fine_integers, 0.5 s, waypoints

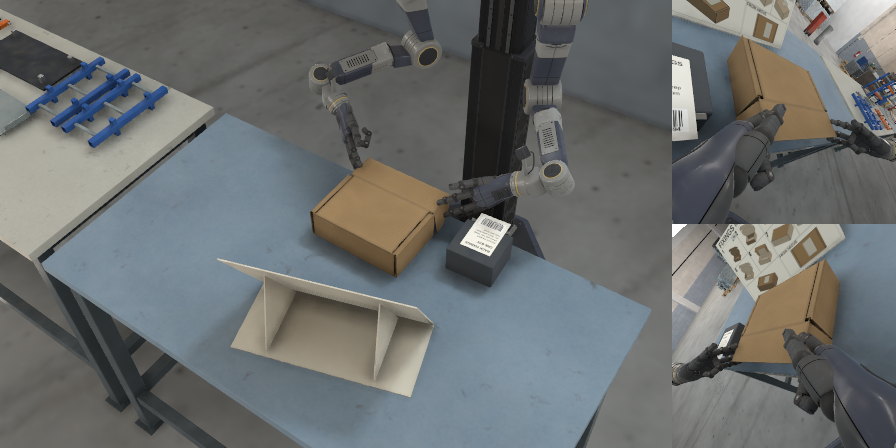R 330 -124 952, -32 92 -25, 91 22 -34, 0, tips 56 103 74, 27 144 97, 6 36 72, -18 145 97, -39 121 88. L 336 132 951, -35 -90 -25, -91 26 33, 0, tips 57 -103 74, 27 -143 98, 6 -36 73, -18 -145 98, -40 -123 86. Base. Camera 1564 762 2284, -51 -44 -74, -59 80 -7
32986,-12379,95192,-13359,-13037,-6191,0,5583,10333,7444,2706,14353,9675,571,3615,7245,-1770,14494,9728,-3918,12085,8807,33636,13216,95122,13052,-13384,5915,0,5714,-10347,7410,2691,-14288,9807,572,-3566,7257,-1786,-14514,9751,-3989,-12254,8583,0,0,0

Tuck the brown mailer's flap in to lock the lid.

32978,-12367,95050,-13337,-13028,-6170,3,5566,10305,7477,2694,14346,9684,573,3609,7247,-1784,14442,9788,-3933,12185,8737,33641,13666,95019,13035,-13370,5894,0,5802,-10348,7444,2703,-14299,9733,570,-3573,7258,-1779,-14494,9776,-4025,-12212,8577,21,-11,-4
